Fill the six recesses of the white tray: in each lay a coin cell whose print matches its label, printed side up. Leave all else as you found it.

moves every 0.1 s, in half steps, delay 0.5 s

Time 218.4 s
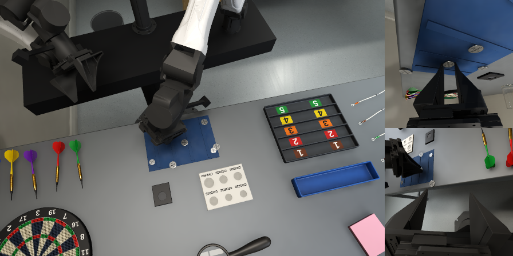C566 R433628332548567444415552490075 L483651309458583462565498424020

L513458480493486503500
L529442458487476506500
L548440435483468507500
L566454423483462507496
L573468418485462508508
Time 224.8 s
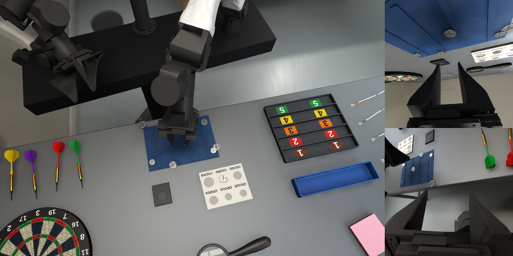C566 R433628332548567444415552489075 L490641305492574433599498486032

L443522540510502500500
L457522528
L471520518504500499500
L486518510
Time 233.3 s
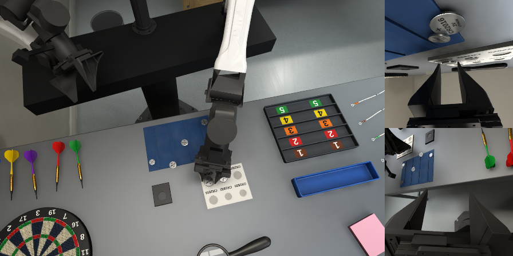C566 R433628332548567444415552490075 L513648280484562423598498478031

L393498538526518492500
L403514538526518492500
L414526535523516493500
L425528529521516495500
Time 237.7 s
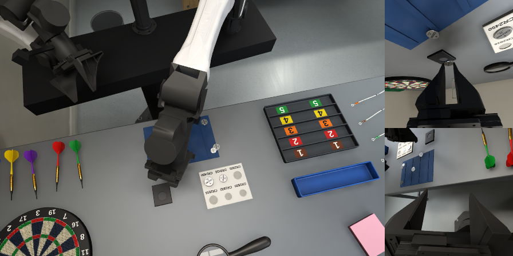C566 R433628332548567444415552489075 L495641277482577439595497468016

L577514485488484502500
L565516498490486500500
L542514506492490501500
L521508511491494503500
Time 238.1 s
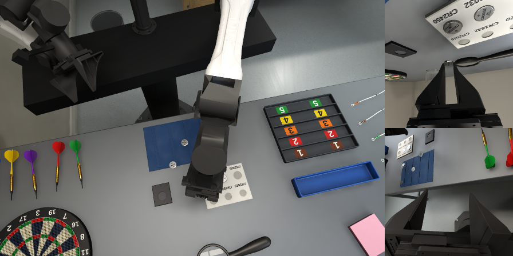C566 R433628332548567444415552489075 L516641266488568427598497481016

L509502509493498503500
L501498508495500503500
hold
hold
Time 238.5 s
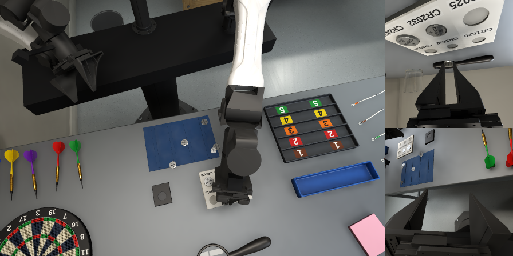C566 R433628332548567444415552490075 L525645266494564423599496489016

hold
L504502503498498500500
L503512507
L505510509
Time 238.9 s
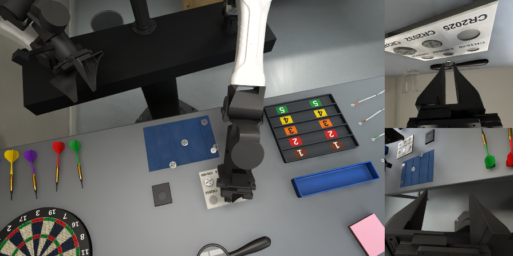C566 R433628332548567444415552490075 L526646267493562422599498489016

L503502507
L503498507500500502500
L505500509
L498500510
L498500510
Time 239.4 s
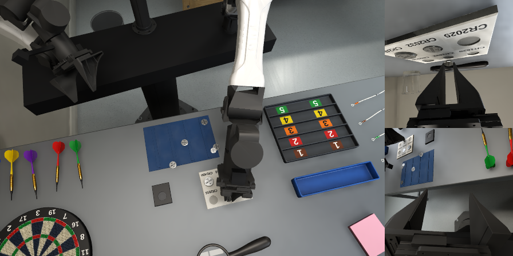C566 R433628332548567444415552490075 L526649268493562422599497489016

hold
hold
hold
L500500500500500500500
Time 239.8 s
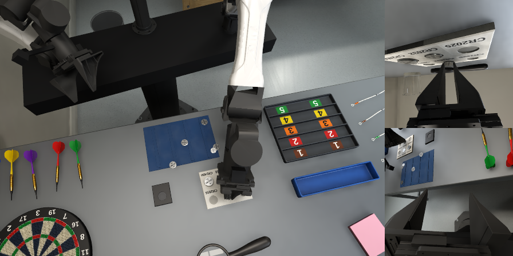C566 R433628332548567444415552490075 L526649270493562422599498489016

hold
hold
L500498500
L500500500
hold
hold
hold
L500500500500500500507
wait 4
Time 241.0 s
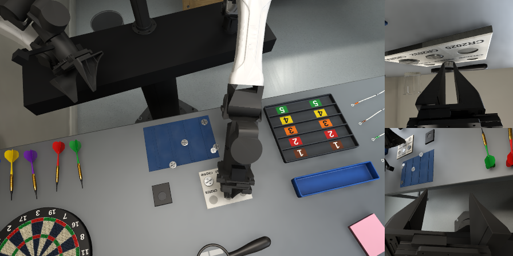C566 R433628332548567444415552490075 L526649270493562422599498489016

hold
L489478504504510499500
L474456510509520495500
L451442527516532490500
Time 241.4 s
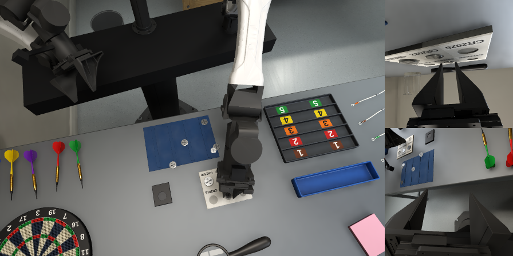C566 R433628332548567444415552490075 L526649270493562422599498489023

L423440543520542487506
L400456556526550486500
L392476560528552486500
L398494559528550486500
L407510555526546486500
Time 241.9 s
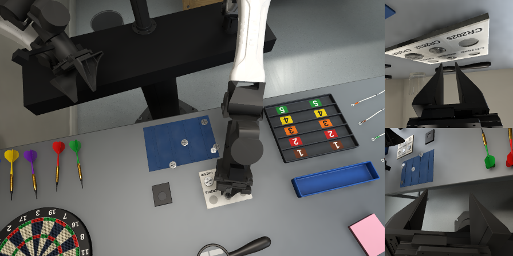C566 R433628332548567444415552490075 L522645272487567427598496478023

L416524548524540489500
L427530541523534495500
L449532529517526495500
L469528516511518492500
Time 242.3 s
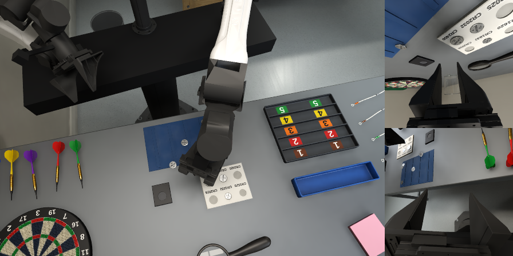C566 R434628332548567444415552489075 L503639283473580447585494447029

L487522506505510493500
L496516501503506494500
hold
hold
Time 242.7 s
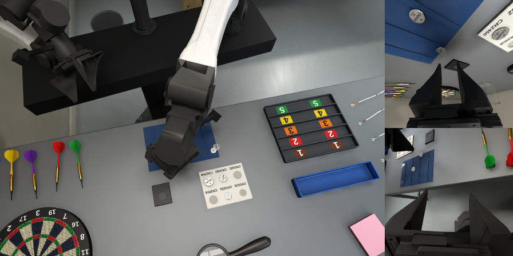C566 R433628332548567444415552490075 L490643291467588465570498429029

hold
L498518500
L498528502502502500500
L498534502
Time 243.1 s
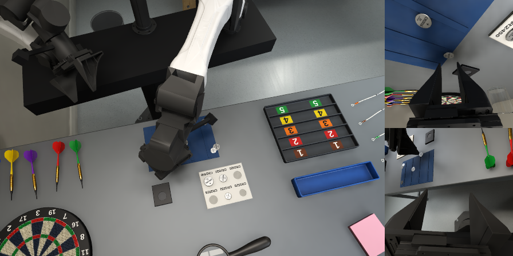C566 R433628332548567444415552490075 L488646291469590469567498426029

L495534503
L500526500
L500520500
hold
hold
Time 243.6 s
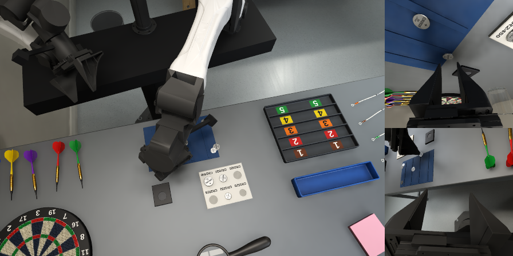C566 R433628332548567444415552489075 L488648291468590469567498425029

L498512502502502500497
hold
L498512502502502500497
L498512502
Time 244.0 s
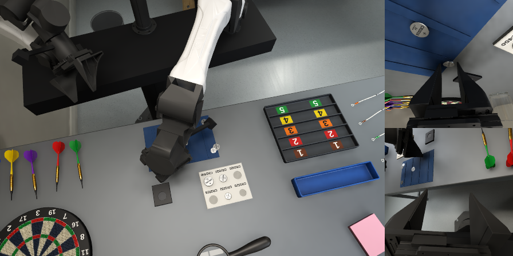C566 R433628332548567444415552490075 L488651291468590469567498425029

L498512502500500498497
hold
L502514500502500498497
hold
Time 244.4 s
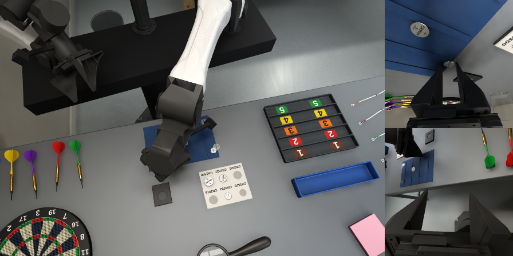C566 R433628332548567444415552489075 L488651291468590470566499425023

hold
L502512500500500498496
L502512500500500498508
hold
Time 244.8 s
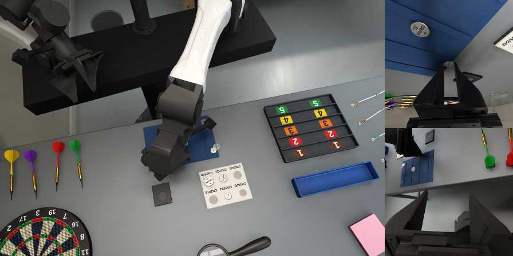C566 R433628332548567444415552490075 L488651291468590470566499425019

hold
L502514502
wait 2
L513488496496492501500
L526466488489482504500
L550450477481470507500
L577442461472460512500
L600446453468452513500
L610458452468452513500
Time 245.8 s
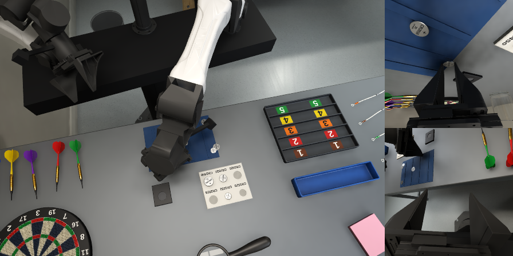C566 R433628332548567444415552490075 L488651290468589468568498426019

L611476460470454514500
L608490470472456514500
L598500481476460512500
L589506489478464509500
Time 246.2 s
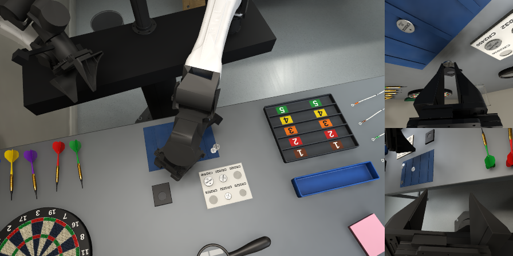C566 R433628332548567444415552489075 L504642284474580446586493449019

L579510500481466505500
L567512510484468502500
L542510515487478504500
L516508517489488506500
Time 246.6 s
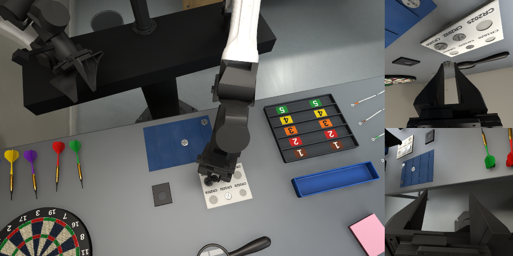C566 R433628332548567444415552490075 L521641278484568429596493472019

L500504514493496507500
L498502510495498505500
L495498503
hold
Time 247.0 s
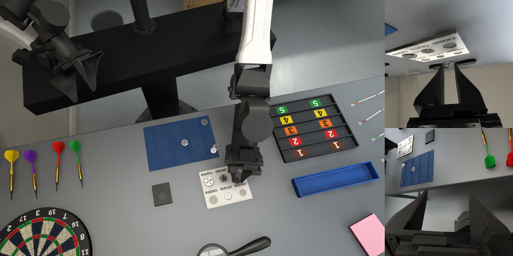C566 R433628332548567444415552490075 L534645280497560420600495492019

L502494500
hold
L500496502
L503510507500498500500
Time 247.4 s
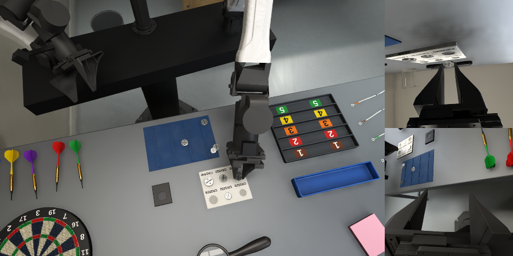C566 R433628332548567444415552489075 L533646281496558419600497493019

L507522509500498498500
L501516508
L501504504498500500500
L501502506
L500504512
L502502512
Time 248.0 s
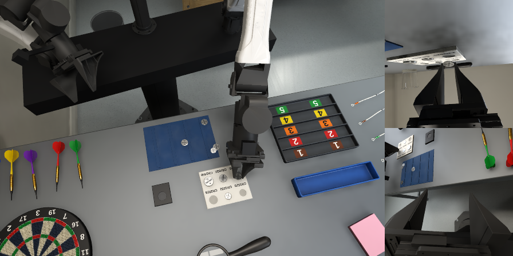C566 R433628332548567444415552490075 L533648283497559419600497494019

L502500510
hold
hold
hold
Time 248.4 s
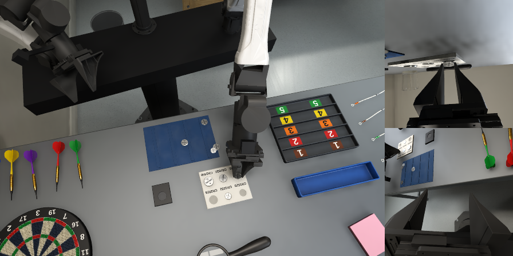C566 R433628332548567444415552489075 L533649284497558418600497494019

L500500500
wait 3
L500498500500500500510
L500498500500500500507
hold
L500500500
hold
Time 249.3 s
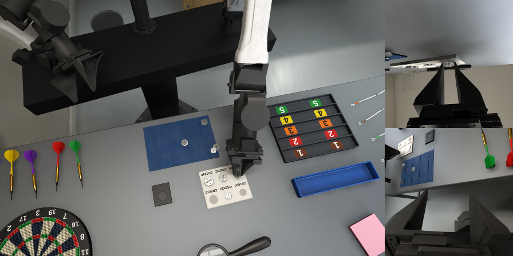C566 R433628332548567444415552490075 L534649284497558418600497494019

hold
L498484500504506499500
L495468503511514496500
L479456515519526493500
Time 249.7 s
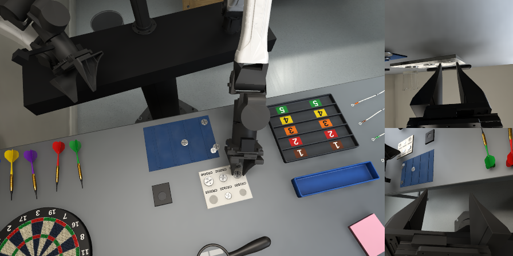C566 R433628332548567444415552490075 L534649284497558418600497494026

L467452529526534490497
L463464543532538489500
L456480550534540487500
L452492551532540489500
L451500545530538490500
L454512537527532494500
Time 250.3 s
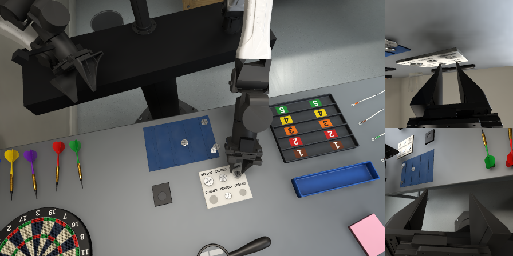C566 R433628332548567444415552490075 L531645286490566425598495482026

L461520530523528495500
L475524520519520495500
L488522512513514492500
L495516503507508493500
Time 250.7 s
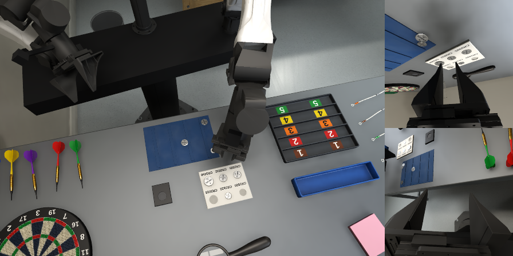C566 R433628332548567444415552489075 L523642296479581445590494457023

L500510502505506495500
hold
hold
L498516500
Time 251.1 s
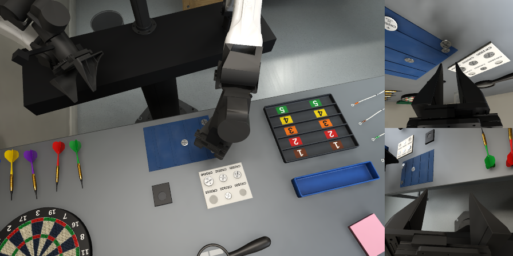C566 R433628332548567444415552490075 L517646301475589462581497442023

L498528502502500500500
L498534502
L495532503
L498526502
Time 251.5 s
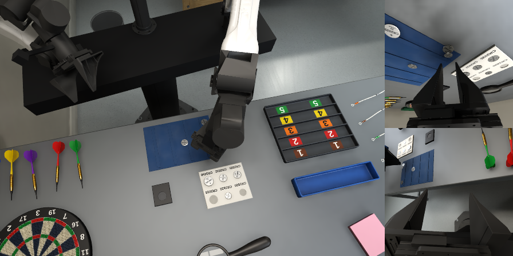C566 R433628332548567444415552490075 L517647301476590464580497440023

L500520502
hold
L495516503
hold
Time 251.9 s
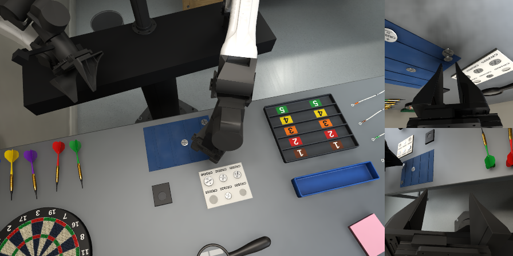C566 R433628332548567444415552489075 L517650301476590464580497440023

hold
L499518504502500500497
hold
L495516503502502500497
hold
L497516504502502498497
hold
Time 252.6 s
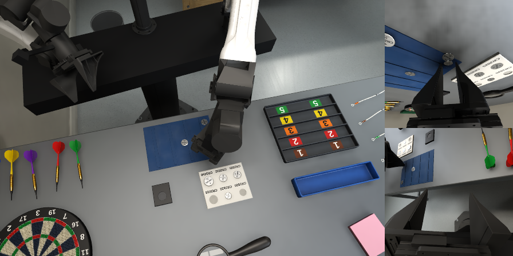C566 R433628332548567444415552489075 L517651301476590464580497440023

L500516502502500500500
hold
hold
hold
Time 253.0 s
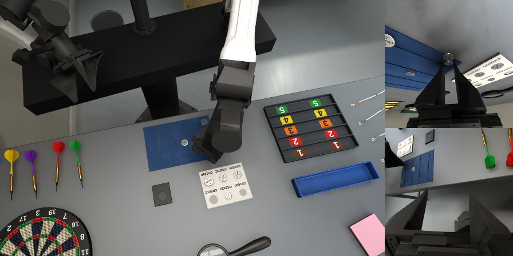C566 R433628332548567444415552489075 L517652301476590464580497440016

hold
L505492493496492501500
L512470476487482504500
L523456443476470509500
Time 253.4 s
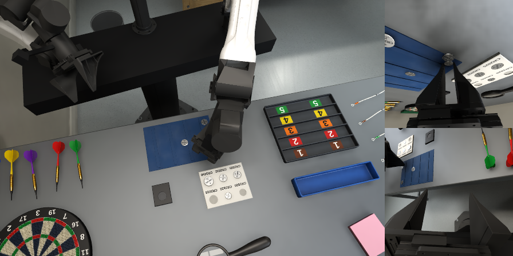C566 R433628332548567444415552490075 L517652301476590464580497440016

L538452411468462509500
L549454390464456511500
L552462385462456512500
L550482398466460511500
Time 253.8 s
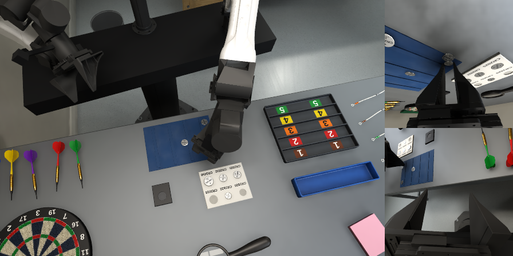C566 R433628332548567444415552490075 L518650300477589462582497442016

L549502418472464508500
L551522443481466503500
L554532466486470502500
L537524485487478504500
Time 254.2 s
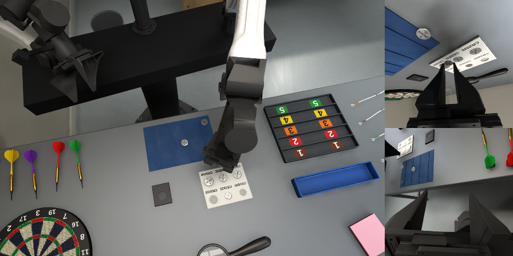C566 R433628332548567444415552489075 L526642281485576437595493469016

L516514502489488506500
L499510508491496507500
L495504509
hold
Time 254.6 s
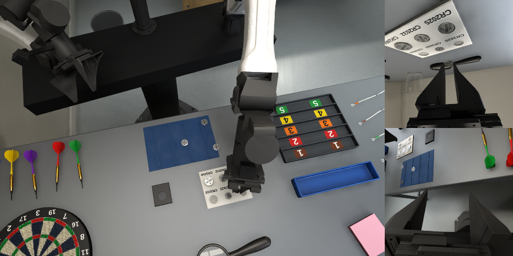C566 R433628332548567444415552490075 L534643270496567426599493489016

hold
L500488498
hold
hold
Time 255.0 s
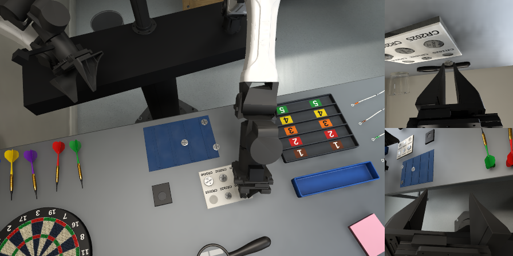C566 R433628332548567444415552489075 L536647270499562422600496496016

L504492501
L505496505496498499500
L501500506
L499502506
L503500507
L503498509
L498498510
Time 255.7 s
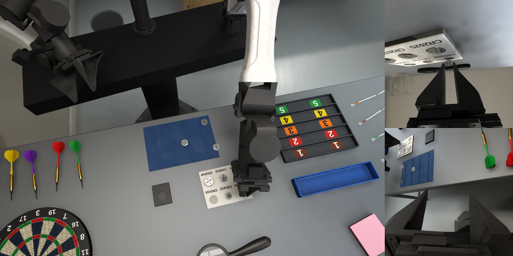C566 R433628332548567444415552490075 L536648271499562421600496496016

L503498509
L503498507
hold
hold
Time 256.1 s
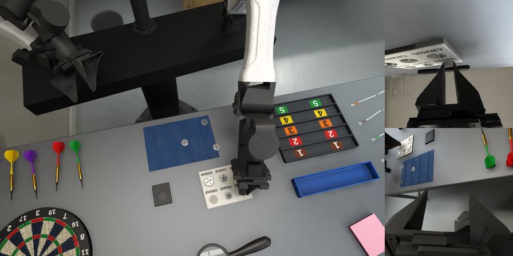C566 R433628332548567444415552489075 L536649272500561421600496496016

L500500500500500500500
hold
hold
hold
